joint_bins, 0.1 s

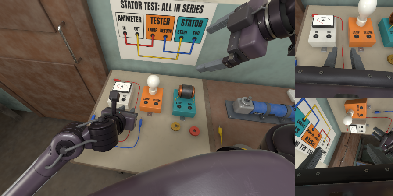R joints 70 120 -21 144 -62 35 -90, 357 -286 386, 62 28 -73, -70 61 -36, 110. L joints 26 28 -56 130 -39 -72 -105, 413 -58 126, 63 -41 -65, -56 -83 -3, 31. Torso joints 758. Base. Head -21 54. Camera 121 -29 597, 55 -21 -81, -36 -93 0

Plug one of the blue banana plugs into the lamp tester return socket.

128 128 128 128 128 128 128 255 141 126 105 124 142 119 140 56 128 128 128 128 128 128
